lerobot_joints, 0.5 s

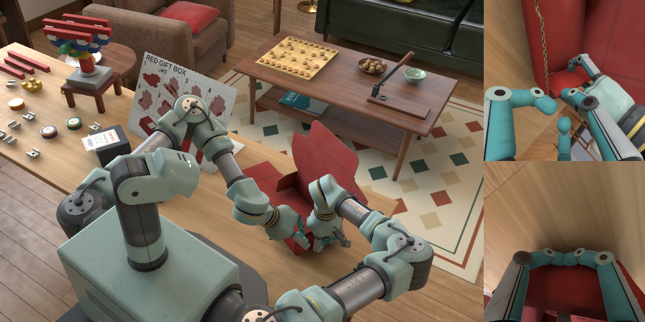R joints 83 24 -98 93 -133 91 96, 540 -94 756, 15 -1 -99, -61 78 -10, 7, tips 0 -6 133, 5 3 133, -21 10 131. L joints 96 12 -115 123 -165 82 113, 475 -52 829, 58 -30 -76, 82 22 53, 11, tips 0 2 148, 16 -10 109, -16 -10 108. Torso joints 268. Base. Camera -249 -412 1806, 59 46 -67, 62 -79 0
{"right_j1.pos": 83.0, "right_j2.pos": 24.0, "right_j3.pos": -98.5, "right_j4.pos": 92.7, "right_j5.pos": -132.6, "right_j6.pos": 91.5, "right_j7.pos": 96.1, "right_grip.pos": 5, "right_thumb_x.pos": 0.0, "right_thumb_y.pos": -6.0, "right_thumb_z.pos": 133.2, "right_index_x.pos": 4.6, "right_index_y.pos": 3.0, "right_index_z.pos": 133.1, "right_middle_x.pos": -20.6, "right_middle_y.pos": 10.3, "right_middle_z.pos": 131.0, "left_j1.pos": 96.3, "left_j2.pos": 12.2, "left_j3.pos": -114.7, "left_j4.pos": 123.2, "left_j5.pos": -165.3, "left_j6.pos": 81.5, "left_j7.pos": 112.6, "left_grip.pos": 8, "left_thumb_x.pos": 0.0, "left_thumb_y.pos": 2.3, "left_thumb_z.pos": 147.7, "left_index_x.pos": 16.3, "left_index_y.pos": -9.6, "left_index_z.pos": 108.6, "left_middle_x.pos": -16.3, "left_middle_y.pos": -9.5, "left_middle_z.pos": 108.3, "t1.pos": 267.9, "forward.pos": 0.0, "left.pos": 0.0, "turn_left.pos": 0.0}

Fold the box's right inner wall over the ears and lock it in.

{"right_j1.pos": 82.9, "right_j2.pos": 24.0, "right_j3.pos": -98.4, "right_j4.pos": 92.5, "right_j5.pos": -132.5, "right_j6.pos": 91.3, "right_j7.pos": 95.9, "right_grip.pos": 0, "right_thumb_x.pos": 0.0, "right_thumb_y.pos": -1.7, "right_thumb_z.pos": 130.7, "right_index_x.pos": -2.6, "right_index_y.pos": -1.0, "right_index_z.pos": 129.4, "right_middle_x.pos": -20.6, "right_middle_y.pos": 12.1, "right_middle_z.pos": 131.0, "left_j1.pos": 94.6, "left_j2.pos": 11.6, "left_j3.pos": -115.7, "left_j4.pos": 121.1, "left_j5.pos": -163.5, "left_j6.pos": 80.3, "left_j7.pos": 111.7, "left_grip.pos": 12, "left_thumb_x.pos": 0.0, "left_thumb_y.pos": -12.6, "left_thumb_z.pos": 140.0, "left_index_x.pos": 16.4, "left_index_y.pos": -9.7, "left_index_z.pos": 108.5, "left_middle_x.pos": -16.2, "left_middle_y.pos": -9.3, "left_middle_z.pos": 108.9, "t1.pos": 267.1, "forward.pos": 0.0, "left.pos": 0.0, "turn_left.pos": 0.0}
